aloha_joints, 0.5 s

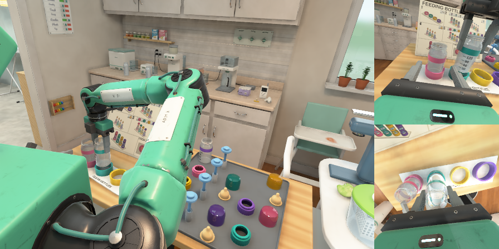R joints 109 4 -109 84 -69 76 -82, 571 81 125, 0 -1 -100, -40 -91 1, 54. L joints 38 63 -70 131 147 42 92, 556 188 72, 91 -41 -9, -41 -91 -1, 76. Torso joints 617. Base. Camera -109 -344 585, 90 13 -42, 17 -98 6
[0.665, 1.104, -1.216, 2.293, 2.572, 0.725, 1.604, 0.69, 1.907, 0.075, -1.894, 1.473, -1.205, 1.330, -1.427, 0.49, 0.617, 0.000, 0.000, 0.000]

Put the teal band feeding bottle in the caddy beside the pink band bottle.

[0.666, 1.104, -1.216, 2.293, 2.572, 0.725, 1.604, 0.69, 1.879, 0.069, -1.910, 1.474, -1.229, 1.305, -1.419, 0.40, 0.617, 0.000, 0.000, 0.000]
